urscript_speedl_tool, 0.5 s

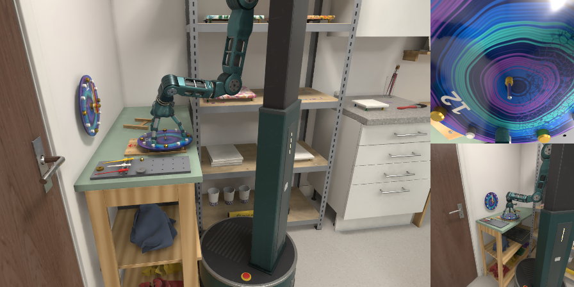R -228 420 1134, -2 100 1, 67 2 -75, 148, tips 0 -96 147, 75 43 152, -73 42 152. Base. Camera 1330, 0 38 93, 100 0 0

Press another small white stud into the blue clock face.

speedl(in_tool([0.010, 0.003, -0.071, 0.16, 0.00, 0.00]), a=5)
rq_move(17)
set_thumb([0.000, 0.014, 0.003])
set_index([-0.001, 0.000, 0.001])
set_middle([0.000, 0.000, 0.000])
set_base([0.000, 0.000, 0.000])
